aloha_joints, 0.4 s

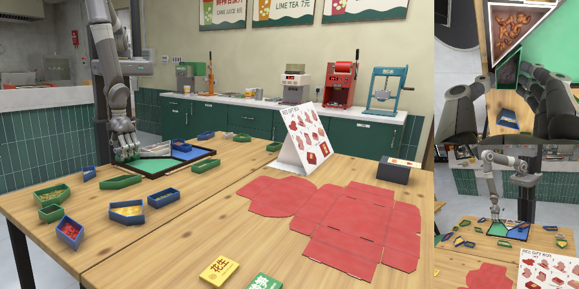R joints 26 61 10 123 50 -10 -85, 428 -99 48, 4 2 -100, 95 32 5, 44, tips 0 -34 176, 30 33 178, 0 33 178, -30 33 178. Torso joints 977. Base. Camera 1636 -419 448, -79 54 -28, 56 83 2
[0.459, 1.068, 0.167, 2.150, 0.873, -0.180, -1.488, 0.29, 0.000, -0.034, 0.176, 0.030, 0.033, 0.178, 0.000, 0.033, 0.178, -0.030, 0.033, 0.178, 0.977, 0.000, 0.000, 0.000]

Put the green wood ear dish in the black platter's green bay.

[0.460, 1.068, 0.167, 2.150, 0.873, -0.180, -1.488, 0.34, 0.000, -0.039, 0.176, 0.030, 0.037, 0.178, 0.000, 0.038, 0.178, -0.030, 0.038, 0.178, 0.977, 0.000, 0.000, 0.000]
